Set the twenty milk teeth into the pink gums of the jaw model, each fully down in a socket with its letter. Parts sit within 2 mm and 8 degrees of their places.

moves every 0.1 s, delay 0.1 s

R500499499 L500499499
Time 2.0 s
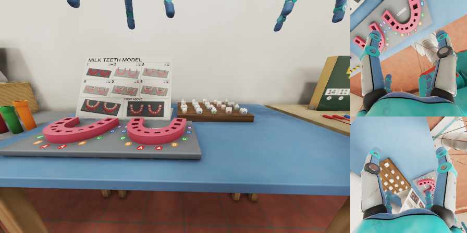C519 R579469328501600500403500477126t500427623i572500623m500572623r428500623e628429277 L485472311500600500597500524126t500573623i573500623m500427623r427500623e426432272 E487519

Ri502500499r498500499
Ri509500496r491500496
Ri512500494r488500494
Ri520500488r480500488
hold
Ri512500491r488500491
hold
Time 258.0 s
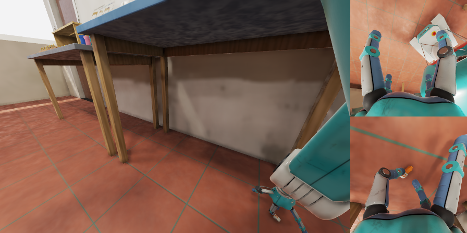C523 R619648333505600502587495550025t500481623i595500610m500519623r404500608e573551294 L448467285501600500587500549126t500573623i573500623m500427623r427500623e388445261 E471523

R500511500t500504499i499500500m500494498r503500502
R500509500t500503499i497500502r505500504
R500505500i496500503
R500503500t500496502i503500497m500505503r496500497
Ri505500496m500506503
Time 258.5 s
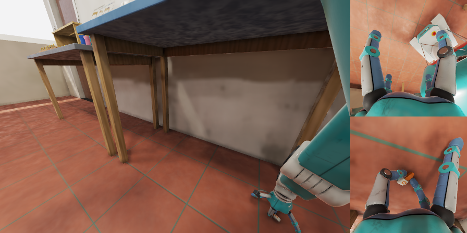C523 R619654333505600502587495550013t500486621i589500615m500513620r409500613e580548297 L448467285501600500587500549126t500573623i573500623m500427623r427500623e388445261 E471523

R500500500
Rt500496502
hold
Rt500495502i503500497
Rt500495503i503500497
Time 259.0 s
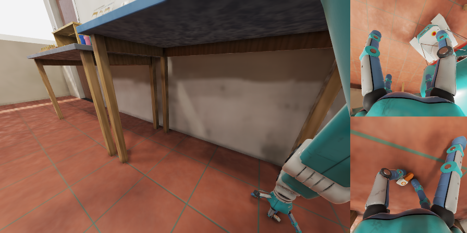C523 R619655333505600502587495550020t500484622i593500612m500518623r404500609e581548298 L448467285501600500587500549126t500573623i573500623m500427623r427500623e388445261 E471523

Rt500494503i503500497
hold
Rt500494503
hold
R498501499t500500502m500496500
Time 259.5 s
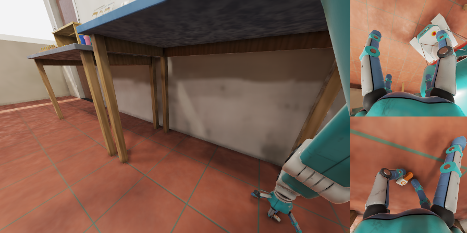C523 R619655333505600502587495550021t500483622i592500612m500518623r404500609e582548298 L448467285501600500587500549126t500573623i573500623m500427623r427500623e388445261 E471523

R498500499t500503501m500495500
R498499500t500504501
R499499500t500505500m500495500
Rt500505500m500495500
Rt500506499m500495500
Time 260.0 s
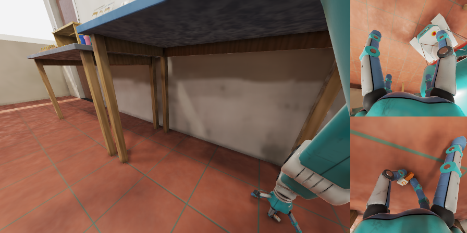C523 R619654333504600502587495550014t500486624i592500612m500514623r404500609e580548297 L448467285501600500587500549126t500573623i573500623m500427623r427500623e388445261 E471523

Rt500506500m500495500
hold
Rt500504498m500494497r501500500
Rt500506496i501500500m500490494r503500503
Rt500506495i498500502r505500504
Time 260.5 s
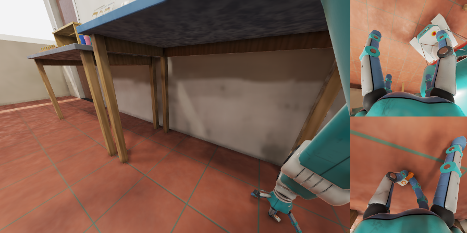C523 R619654333504600502587495550007t500490625i592500612m500510624r404500609e580548297 L448467285501600500587500549126t500573623i573500623m500427623r427500623e388445261 E471523

Rt500509496i496500503m500490495r505500504
Rt500509496i496500503r506500505
R500497500i496500503r504500503
R500495500i496500503
R500492500
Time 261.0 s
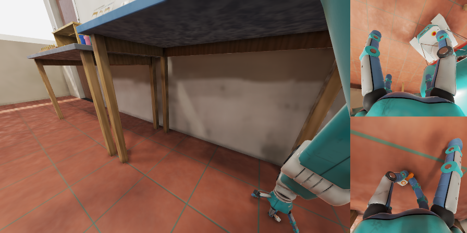C523 R619654333505600502587495550005t500491624i589500615m500509624r412500616e580548297 L448467285500600500587500549126t500573623i573500623m500427623r427500623e388445261 E471523

R500490500r501500501
R500488500i500500499r502500501
R500487500
R500486500i500500499m500489495r501500500
R500486500i495500503r502500501
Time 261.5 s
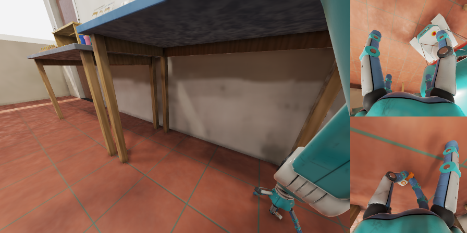C523 R619648333505600503587495550005t500491624i586500616m500510624r415500617e573551293 L448467285500600500587500549126t500573623i573500623m500427623r427500623e388445261 E471523

R500488499i495500503r504500502
R501491500
R500495500i496500502m500489494r504500502
hold
hold
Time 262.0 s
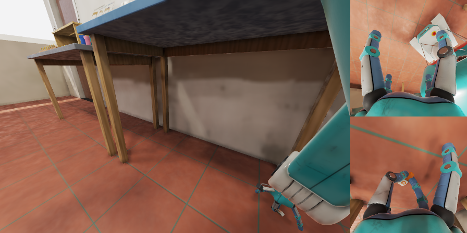C523 R619644333505600503587495550005t500491624i581500619m500509624r419500619e570552292 L448467285500600500587500549126t500573623i573500623m500427623r427500623e388445261 E471523

hold
hold
R500498500
R500497501
R499496504
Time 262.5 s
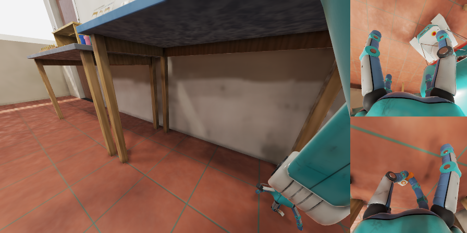C523 R619644333505600503587495550005t500491624i579500620m500509624r420500620e570552292 L448467285500600500587500549126t500573623i573500623m500427623r427500623e388445261 E471523

R499493508
R498490511e501499501
R496488513e502500498
R493487515e502500498
R490485519e501500499
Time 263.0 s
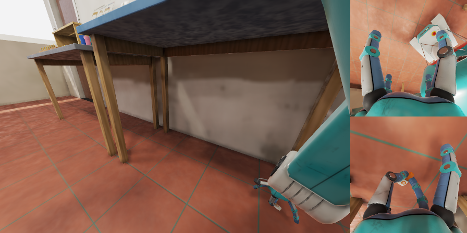C523 R617640339505600503587495550005t500491624i579500620m500509624r420500620e570552292 L448467285500600500587500549126t500573623i573500623m500427623r427500623e388445261 E471523

R486483521500500501500e501501499
R481481522e500501499
R474480524e498501498
R467480524500500501500e497501498
R460480522499500501500e496501497
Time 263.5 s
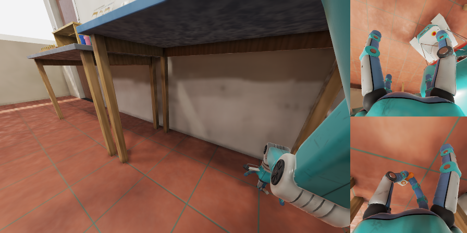C523 R608631350504600502587495550005t500491624i579500620m500509624r420500620e569552291 L448467285500600500587500549126t500573623i573500623m500427623r427500623e388445261 E471523

R454479519e495501496
R447480515500499501500e494502494
R441480511e493502493
R437480505500499501500e492502492
R435481498499499501500e492502491
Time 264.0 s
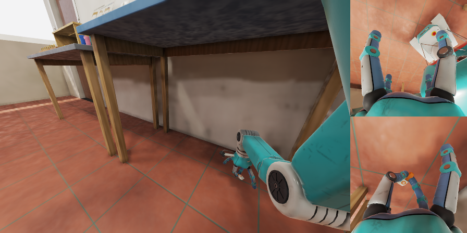C523 R577620359503600502586496550005t500491624i579500620m500509624r420500620e565553287 L448467285500600500587500549126t500573623i573500623m500427623r427500623e388445261 E471523

R433482491499499501500e492503490
R433482485500498501500e492502489
R435482478e493502488
R438482473500499501500e494501488
R442483469499498501500e494501488
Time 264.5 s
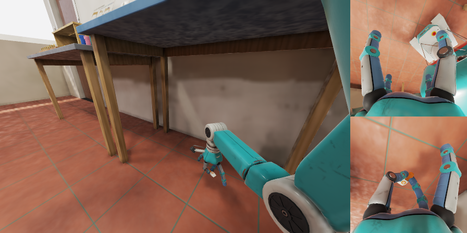C523 R544611352502600501585497553005t500491624i579500620m500509624r420500620e562554282 L448467285500600500587500549126t500573623i573500623m500427623r427500623e388445261 E471523

R447483466499498501500e494501489
R453484464e495501489
R459484464500499501500e496501490
R464485464499498501500e497500491
R470486466t500507497m500489494r501500501e497500492
